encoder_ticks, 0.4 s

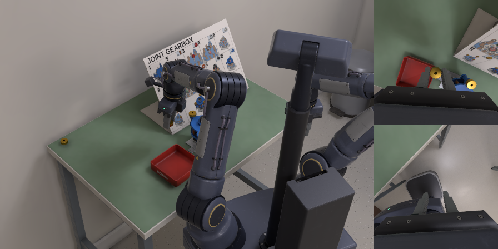R joints -17 -15 -9 131 -24 69 32, 254 -248 132, 0 0 -100, -24 -97 0, 35. L joints -64 43 -67 95 15 61 38, 473 136 133, 10 9 -99, 64 -77 0, 27. Torso joints 460. Base. Camera -775 595 1282, 69 -29 -66, -39 -92 0
1859,1879,1949,3536,1778,2832,2411,35,1322,2533,1291,3134,2215,2741,2479,27,460,0,0,2048

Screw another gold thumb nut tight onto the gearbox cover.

1859,1878,1949,3536,1778,2833,2411,35,1159,2562,1280,3189,2240,2756,2637,0,459,0,0,2048
